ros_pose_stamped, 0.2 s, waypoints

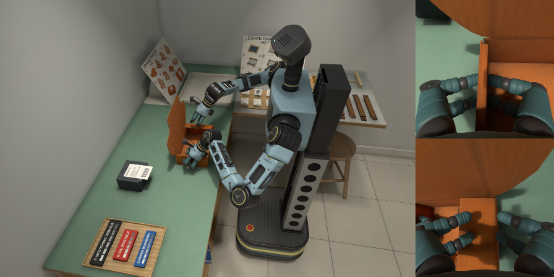R 490 -91 96, 52 17 -84, 0 -98 -20, 35, tips 19 -26 111, 19 25 110, -19 25 110, -19 -25 109. L 494 123 18, 60 8 -80, 4 -100 -7, 3, tips 19 9 106, 19 -10 107, -19 -10 108, -19 9 107. Base. Camera 212 992 1027, 14 -72 -68, -99 -16 -3
right_pose: {position: {x: 0.4902, y: -0.0914, z: 0.0959}, orientation: {x: -0.958, y: 0.026, z: -0.270, w: 0.096}}
right_gripper: {position: 0.0350}
right_thumb: {thumb_x: 0.0186, thumb_y: -0.0257, thumb_z: 0.1106}
right_index: {index_x: 0.0186, index_y: 0.0255, index_z: 0.1103}
right_middle: {middle_x: -0.0186, middle_y: 0.0254, middle_z: 0.1104}
right_ring: {ring_x: -0.0186, ring_y: -0.0250, ring_z: 0.1092}
left_pose: {position: {x: 0.4936, y: 0.1234, z: 0.0185}, orientation: {x: -0.948, y: -0.006, z: -0.317, w: 0.038}}
left_gripper: {position: 0.0028}
left_thumb: {thumb_x: 0.0185, thumb_y: 0.0087, thumb_z: 0.1057}
left_index: {index_x: 0.0186, index_y: -0.0104, index_z: 0.1073}
left_middle: {middle_x: -0.0186, middle_y: -0.0099, middle_z: 0.1075}
left_ring: {ring_x: -0.0186, ring_y: 0.0090, ring_z: 0.1067}
base: {forward: 0.0000, left: 0.0000, turn_left: 0.000}

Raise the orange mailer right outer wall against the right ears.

right_pose: {position: {x: 0.4923, y: -0.0928, z: 0.0936}, orientation: {x: -0.954, y: 0.028, z: -0.283, w: 0.094}}
right_gripper: {position: 0.0393}
right_thumb: {thumb_x: 0.0186, thumb_y: -0.0274, thumb_z: 0.1114}
right_index: {index_x: 0.0186, index_y: 0.0279, index_z: 0.1123}
right_middle: {middle_x: -0.0186, middle_y: 0.0279, middle_z: 0.1121}
right_ring: {ring_x: -0.0186, ring_y: -0.0335, ring_z: 0.1137}
left_pose: {position: {x: 0.4944, y: 0.1235, z: 0.0115}, orientation: {x: -0.944, y: 0.001, z: -0.327, w: 0.037}}
left_gripper: {position: 0.0000}
left_thumb: {thumb_x: 0.0185, thumb_y: 0.0002, thumb_z: 0.0990}
left_index: {index_x: 0.0186, index_y: 0.0056, index_z: 0.0922}
left_middle: {middle_x: -0.0186, middle_y: 0.0057, middle_z: 0.0929}
left_ring: {ring_x: -0.0186, ring_y: -0.0053, ring_z: 0.0932}
base: {forward: -0.0005, left: 0.0000, turn_left: 0.000}
